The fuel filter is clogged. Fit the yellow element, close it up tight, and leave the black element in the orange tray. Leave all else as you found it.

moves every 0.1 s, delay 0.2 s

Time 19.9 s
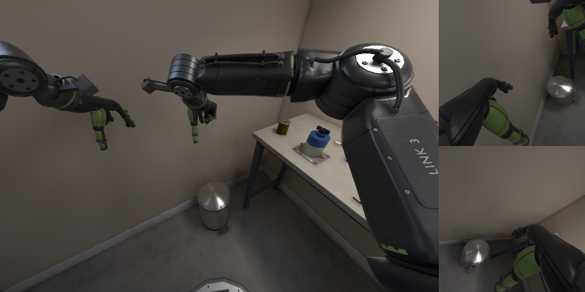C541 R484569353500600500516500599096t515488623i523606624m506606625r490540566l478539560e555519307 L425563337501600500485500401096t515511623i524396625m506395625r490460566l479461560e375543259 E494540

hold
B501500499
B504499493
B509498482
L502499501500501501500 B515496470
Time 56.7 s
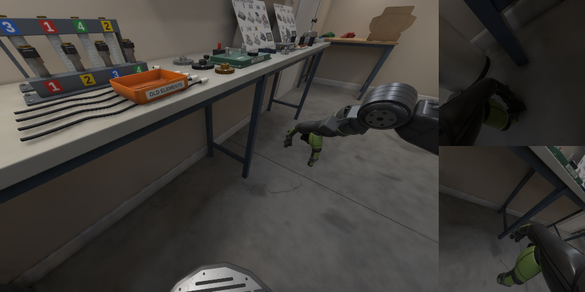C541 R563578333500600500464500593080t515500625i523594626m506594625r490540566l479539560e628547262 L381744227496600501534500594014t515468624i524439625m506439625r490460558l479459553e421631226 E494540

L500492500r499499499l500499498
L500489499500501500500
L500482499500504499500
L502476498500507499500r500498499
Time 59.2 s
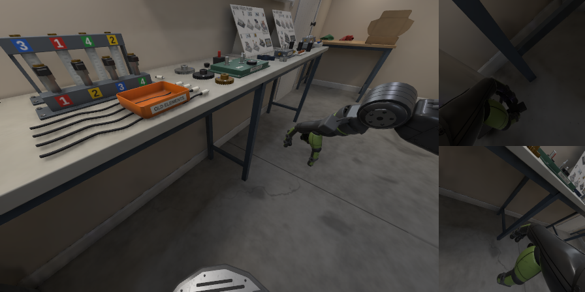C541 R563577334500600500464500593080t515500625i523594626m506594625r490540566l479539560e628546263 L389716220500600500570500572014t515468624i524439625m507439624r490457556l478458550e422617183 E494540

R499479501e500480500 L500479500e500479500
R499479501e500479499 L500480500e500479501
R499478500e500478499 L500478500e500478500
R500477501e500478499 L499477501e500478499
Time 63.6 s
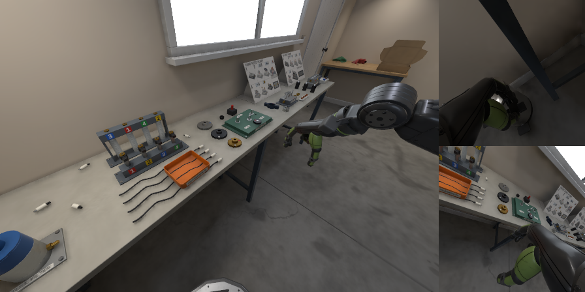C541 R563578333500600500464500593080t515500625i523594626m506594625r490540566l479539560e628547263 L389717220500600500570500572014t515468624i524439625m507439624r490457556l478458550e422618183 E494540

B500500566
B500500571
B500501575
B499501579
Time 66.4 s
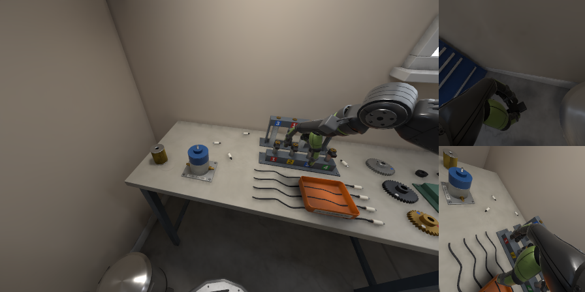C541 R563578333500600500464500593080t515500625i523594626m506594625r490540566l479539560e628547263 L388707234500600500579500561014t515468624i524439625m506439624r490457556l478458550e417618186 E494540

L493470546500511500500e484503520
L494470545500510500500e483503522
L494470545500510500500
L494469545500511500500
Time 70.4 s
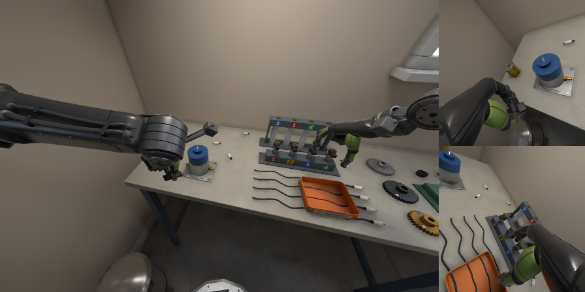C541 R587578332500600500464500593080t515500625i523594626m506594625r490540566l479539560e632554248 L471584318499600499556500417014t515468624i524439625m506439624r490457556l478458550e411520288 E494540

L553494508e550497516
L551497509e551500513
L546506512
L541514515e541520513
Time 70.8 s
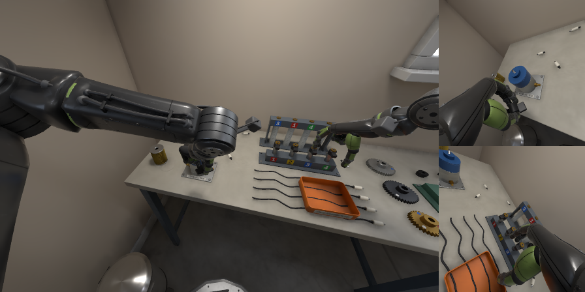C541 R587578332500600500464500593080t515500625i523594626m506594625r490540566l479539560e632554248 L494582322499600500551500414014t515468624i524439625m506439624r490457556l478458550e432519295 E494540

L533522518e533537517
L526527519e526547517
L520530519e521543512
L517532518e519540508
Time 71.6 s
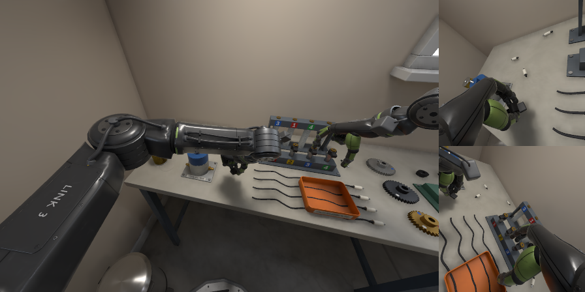C541 R587578331500600500464500593080t515500625i523594626m506594625r490540566l479539560e632554248 L517605338500600499551500414014t515468624i524439625m506439624r490457556l478458550e454548304 E494540

L505512507e509517499
L500505501e503507500
Le501500499
Lm500508496
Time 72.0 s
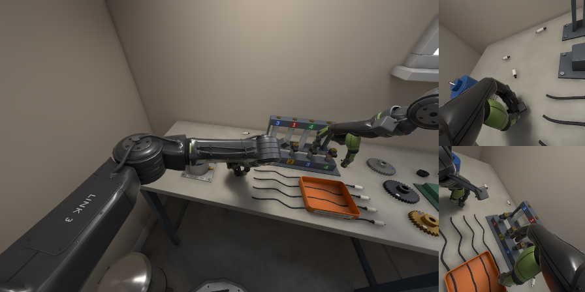C541 R587577331500600500464500593080t515500625i523594626m506594625r490540566l479539560e631554248 L520611342500600500551500414014t515468624i524439625m506440624r490457556l478458550e458556303 E494540

hold
hold
hold
R499498498
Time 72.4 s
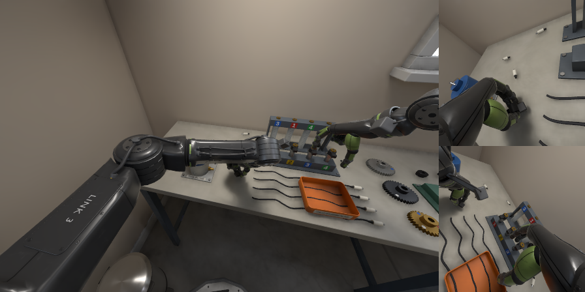C541 R587578331500600500464500593080t515500625i523594626m506594625r490540566l479539560e632554247 L520612342500600500551500414014t515468624i524439625m506440624r490457556l478458550e458557304 E494540

R498497497 L499497498
hold
hold
hold
L499507499
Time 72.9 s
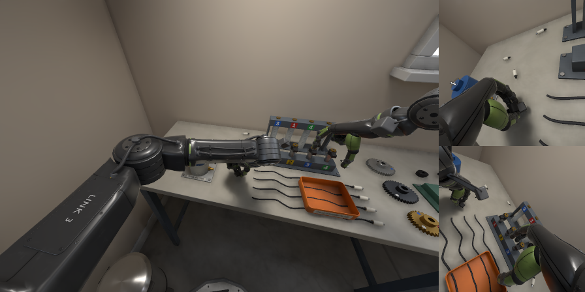C541 R587578331500600500464500593080t515500625i523594626m506594625r490540566l479539560e632554247 L520612342500600500551500414014t515468624i524439625m506440624r490457556l478458550e457557304 E494540

L499515499
L499515499
L499509499e501512499
Le501509499
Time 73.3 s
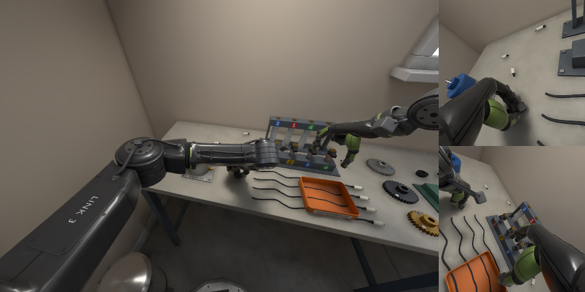C541 R587578331500600500464500593080t515500625i523594626m506594625r490540566l479539560e632554247 L519617342500600500551500414014t515468624i524439625m506440624r490457556l478458550e458560304 E494540

L499501498
hold
hold
Lt501487496i499508497m499507497
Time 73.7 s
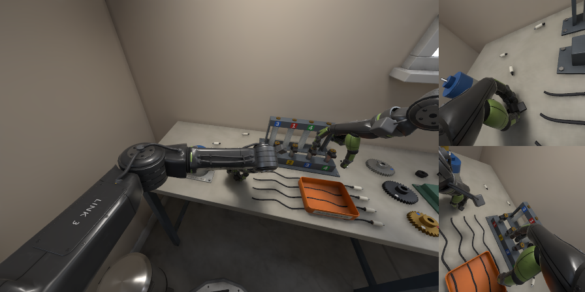C541 R587578331500600500464500593080t515500625i523594626m506594625r490540566l479539560e632555247 L519619342500600500551500414014t515468624i524439625m506440624r490457556l478458550e458563303 E494540

Lt500496499i500503499m500502499
Lt500501500i500499500m500499500
L499500499t500503500i500496500m500497500
Lt500504500i500495500m500495500
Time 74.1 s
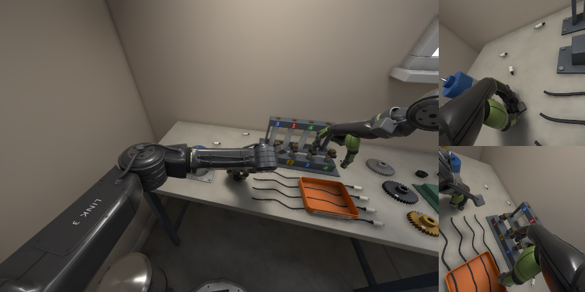C541 R587578331500600500464500593080t515500625i523594626m506594625r490540566l479539560e632555247 L519619342500600500551500414016t515470624i525439625m506439624r490457556l478458550e457562303 E494540

Lt500517500i501482500m500482500r500502504l500502504
Lt500533499i499473501m500472501r500501503l500501503
Lt501538497i499475500m500474501r500502507l501502506
Lt501531496i499483500r500501504l500501502
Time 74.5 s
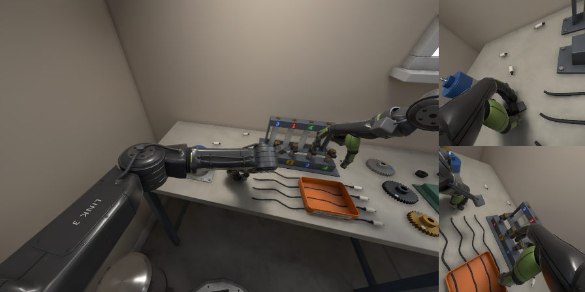C541 R587578331500600500464500593080t515500625i523594626m506594625r490540566l479539560e632555247 L519619342500600500551500414049t515485625i525421626m506421625r490458559l478459553e457563303 E494540

Lt500506499i499492499r500500504l500500502
Lt501493502i500498500m500496500r500500502l500500502
L499498499t499489502i500501500r500500502
L499496499r500500502
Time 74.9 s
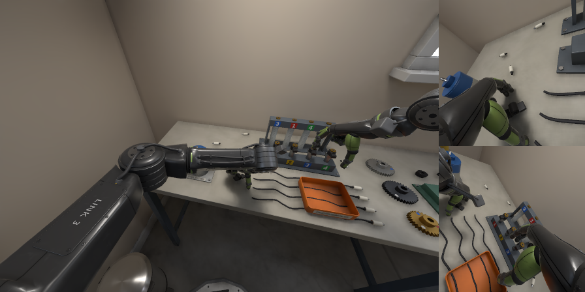C541 R587578331500600500464500593080t515500625i523594626m506594625r490540566l479539560e632554247 L519619342500600500551500414087t516507623i524404625m506407625r490459564l478460556e458563303 E494540

L499490499r500500502l500500501
L499485500m500501500r500501501l500500501
L498482502
L497482504
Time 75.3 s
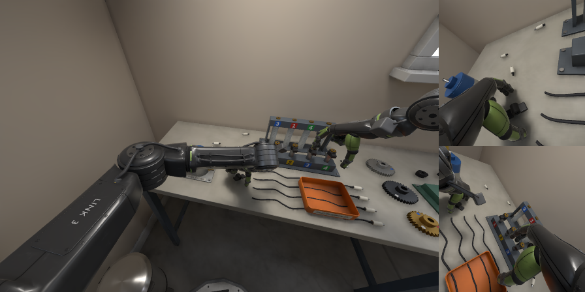C541 R587578331500600500464500593080t515500625i523594626m506594625r490540566l479539560e632555247 L519616342500600500551500414081t515501624i524406625m506404625r490459566l478460558e457561303 E494540

L495485506l501500501
L494487507
L495492504l501501501
hold
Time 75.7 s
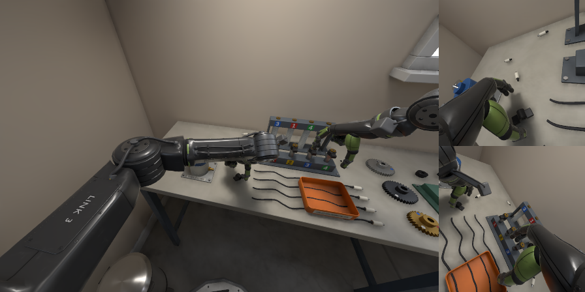C541 R587578331500600500464500593080t515500625i523594626m506594625r490540566l479539560e632555247 L518609345500600500551500414080t515501624i524406625m506405625r490460566l479460559e456558304 E494540

hold
L500499499
hold
L498499501
L492502510500501500500
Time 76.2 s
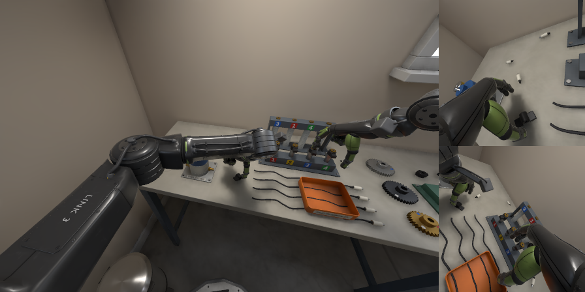C541 R587578331500600500464500593080t515500625i523594626m506594625r490540566l479539560e632555247 L518609345500600500551500414080t515501624i524406625m506405625r490460566l479461560e456557304 E494540

L486505519e494500501
L486508520500501500500e496501501
L489509515e496504500
L494510507e500506500
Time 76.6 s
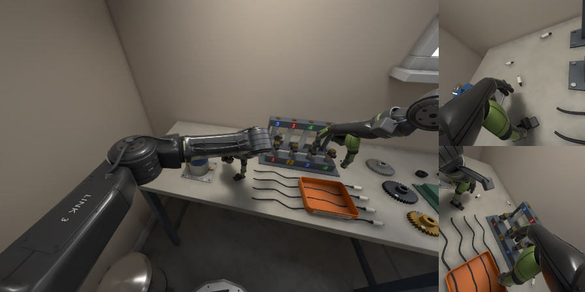C541 R587578331500600500464500593080t515500625i523594626m506594625r490540566l479539560e632555247 L514610351500600500550500414080t515501624i524406625m506405625r490460566l479461560e453557304 E494540

L498509501e500505499
hold
L499503499t501500501
L499503500t501500501
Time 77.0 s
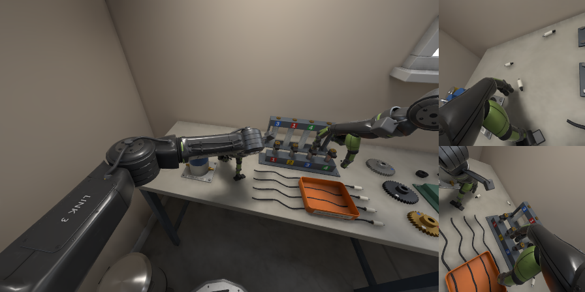C541 R587578331500600500464500593080t515500625i523594626m506594625r490540566l479539560e632555247 L512614354500600499550499413080t514501624i524406625m506405625r490460566l479461560e453559304 E494540

L498503501t501499501
L498503501
L497503501t502497501
L497503502t502495501
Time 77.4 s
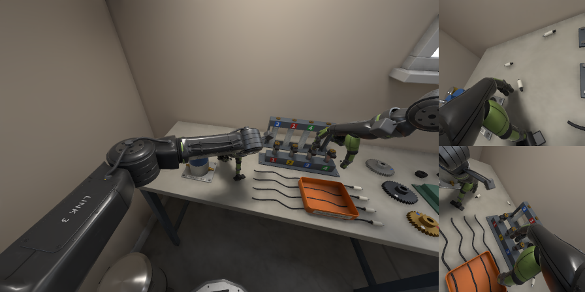C541 R587579331500600500464500593080t515500625i523594626m506594625r490540566l479539560e632555247 L512614355500600499550499413083t514504624i524406625m506405625r490460566l479461560e453560304 E494540

L497503502t502494501
L497503502t502492501
L496504503t502490501
L496504503t502489501
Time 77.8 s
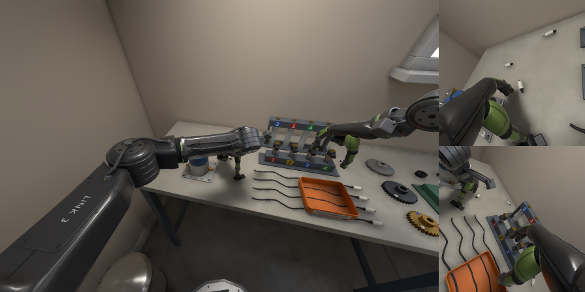C541 R587579331500600500464500593080t515500625i523594626m506594625r490540566l479539560e632555247 L511615356501600499550499413086t514506624i524406625m506405625r490460566l479461560e452560305 E494540

L496505503t502488501
L497507502t502489501
L498504501t500499500e500507499
L498500501t499504500e500509499
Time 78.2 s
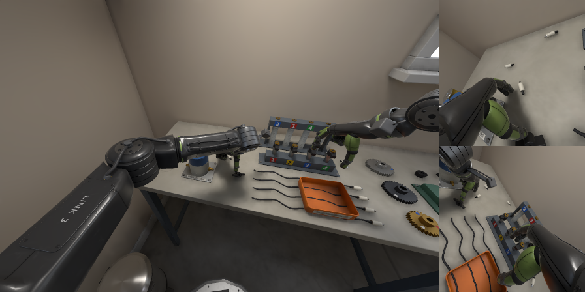C541 R587579331500600500464500593080t515500625i523594626m506594625r490540566l479539560e632555247 L510616357500600499550499413076t516496625i524406625m506405625r490460566l479461560e452561304 E494540

L497499501t498506500e499507499
L497499502
L497501503
L497502503t500501500
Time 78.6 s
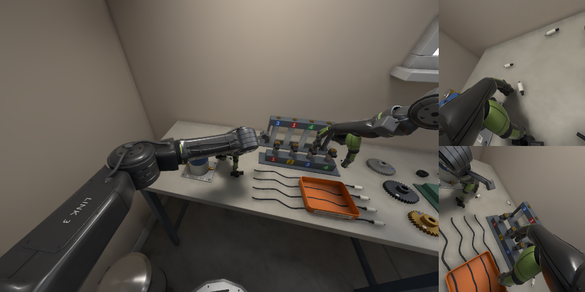C541 R587577331500600500464500593080t515500625i523594626m506594625r490540566l479539560e632554247 L509616358500600500550500413079t515499625i524406625m506405625r490460566l479461560e452562304 E494540

L497503502
L497502501
L498501501
L497494503
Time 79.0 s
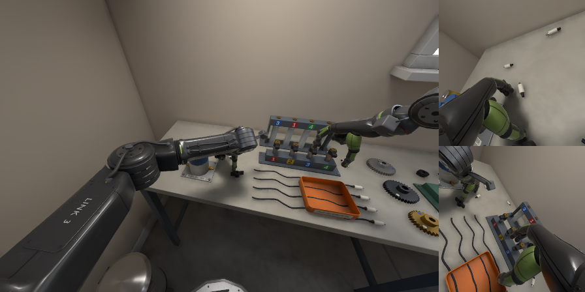C541 R587577331500600500464500593080t515500625i523594626m506594625r490540566l479539560e632554247 L509617360500600500550500413080t515501625i524406625m506405625r490460566l479461560e452563304 E494540

L497485504
L497476503
L498474500
L499482498
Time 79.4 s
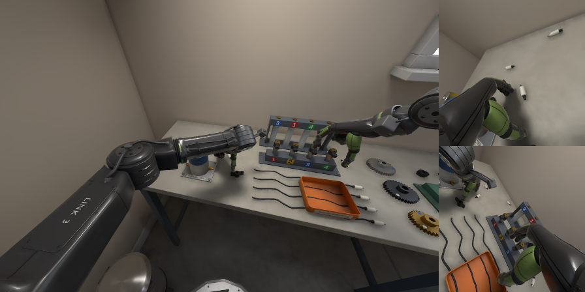C541 R587577331500600500464500593080t515500625i523594626m506594625r490540566l479539560e632554247 L508613362500600500550500413080t515501625i524406625m506405625r490460566l479461560e451560304 E494540

hold
hold
hold
L499485499500504500500t500510499i500491500m500490500
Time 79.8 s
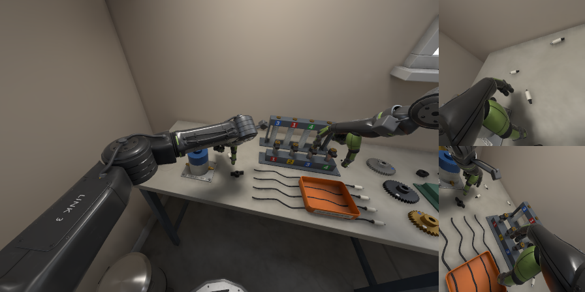C541 R587577331500600500464500593080t515500625i523594626m506594625r490540566l479539560e632554247 L508608361500600500550500413080t515501625i524406625m506405625r490460566l479461560e451558304 E494540

L499471499500508500500
L499458499500510500500t500507499e493475500
L497452499500511500500i500498500m500498500e491470499
L492448497500512500500e484465497
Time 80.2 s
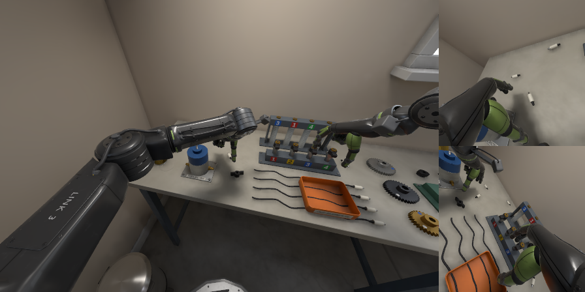C541 R587577331500600500464500593080t515500625i523594626m506594625r490540566l479539560e632554247 L508597361499600500541500409096t515510624i524397625m506396625r490460566l479461560e449552304 E494540

L485451495500512499500e478467496
L475458492500512499500
L465465488500513500500
L458471486500513500500
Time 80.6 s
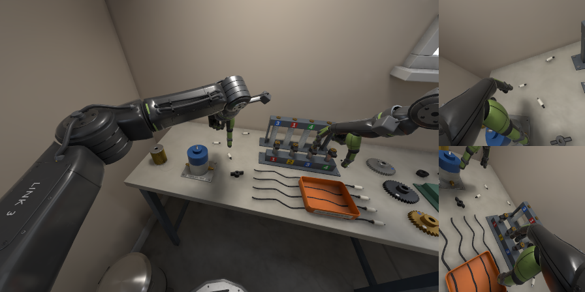C541 R587577331500600500464500593080t515500625i523594626m506594625r490540566l479539560e632554247 L502577360500600500524500403096t515510624i524397625m506395625r490460566l479461560e438539303 E494540

L457478486500512500500
L462492487499512500500
L469507490499512500500
L479524493499511500500
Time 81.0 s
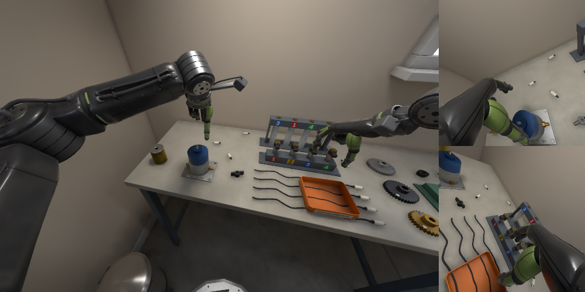C541 R587577331500600500464500593080t515500625i523594626m506594625r490540566l479539560e632554247 L485568354500600500506500400096t515510624i524397625m506395625r490460566l479461560e418538298 E494540

L488535496500510500500
L495536497500508500500
L498528498500506500500
L499515499
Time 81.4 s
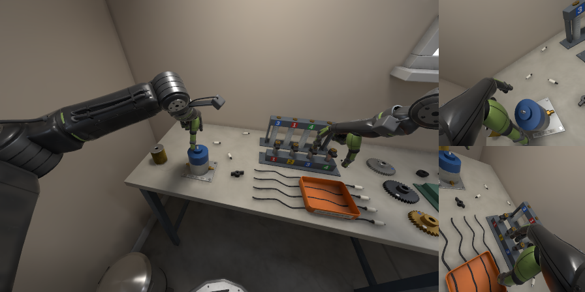C541 R587577331500600500464500593080t515500625i523594626m506594625r490540566l479539560e632554247 L479581353500600500491500400096t515510624i524397625m506396625r490460566l479461560e408547295 E494540

hold
hold
hold
L500511498t500489501i500510500m500512500
L500522498
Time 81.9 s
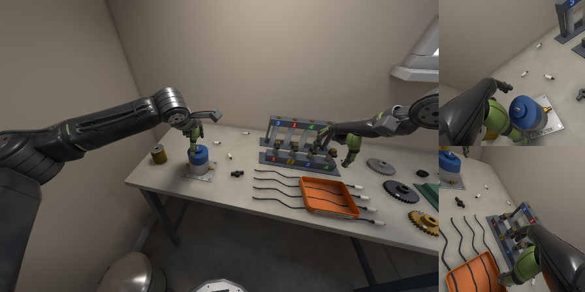C541 R587577331500600500464500593080t515500625i523594626m506594625r490540566l479539560e632554247 L479585353500600500488500401096t515510624i524397625m506396625r490460566l479461560e407550295 E494540

L500523498t500488500i500510499m500512500
L499516499t500490500i500509500m500510500
L499509499t500499500i500499500m500505500
Lt500493501i499503501m500503500l500500499
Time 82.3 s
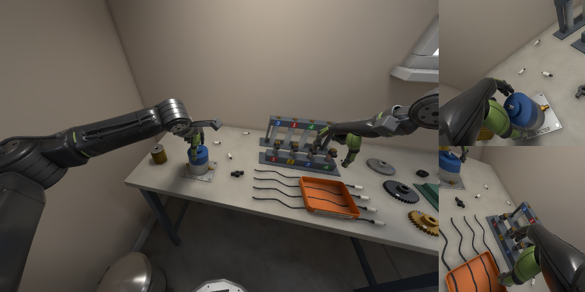C541 R587577331500600500464500593080t515500625i523594626m506594625r490540566l479539560e632554247 L479593352500600500488500401075t515499624i524408625m506408625r490460566l479461560e407555295 E494540

Lt500483500i499507500m500506499r500500497l500500498
Lt501476499i499511500m500509499l501500497
Lm500510499r500500497
Lt501477499i499512500m500512499r500500497l501500497
